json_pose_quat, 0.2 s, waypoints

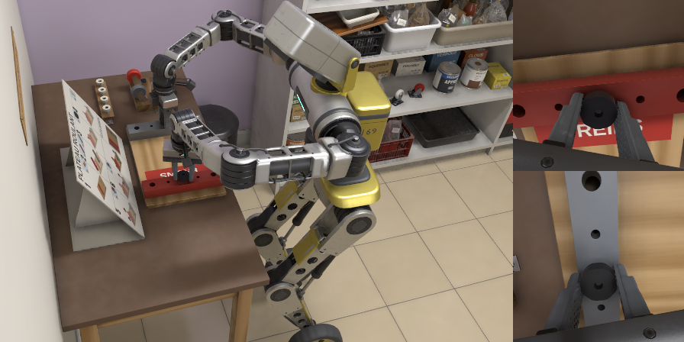R 458 -273 882, 0 0 -100, -24 97 0, 35. L 438 -15 882, 0 0 -100, 97 -26 0, 35. Base. Camera 628 1261 2169, -22 -68 -70, -97 23 8
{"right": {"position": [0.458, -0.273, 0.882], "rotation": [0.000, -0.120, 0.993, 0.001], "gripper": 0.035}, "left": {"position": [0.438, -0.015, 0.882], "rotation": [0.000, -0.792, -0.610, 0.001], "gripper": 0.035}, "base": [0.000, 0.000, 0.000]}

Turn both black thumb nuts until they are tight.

{"right": {"rotation": [0.001, -0.020, 1.000, 0.001], "gripper": 0.025}, "left": {"rotation": [0.000, -0.843, -0.539, 0.001], "gripper": 0.025}}
